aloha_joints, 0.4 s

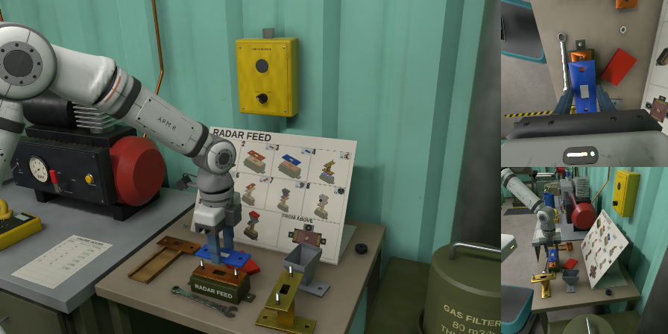R joints 8 24 107 0 48 64, 558 -67 105, 1 0 -100, 95 31 1, 43. Torso joints 424. Camera 68 -677 612, 64 67 -38, 71 -71 -5
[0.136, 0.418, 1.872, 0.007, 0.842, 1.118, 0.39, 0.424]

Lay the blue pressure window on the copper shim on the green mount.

[0.143, 0.428, 1.872, 0.003, 0.831, 1.114, 0.29, 0.424]
